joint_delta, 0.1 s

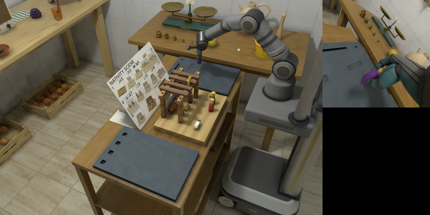R joints 2 38 -11 92 -43 39 92, 548 -173 112, -1 -1 -100, 34 -94 1, 23, tips 12 20 105, 18 56 106, 4 56 105. Torso joints 525. Base. Camera 38 1237 1052, 37 -65 -67, -89 -46 -5

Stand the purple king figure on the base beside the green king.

R426409493618473524575485t501507499i499494499m500499500 B500500500
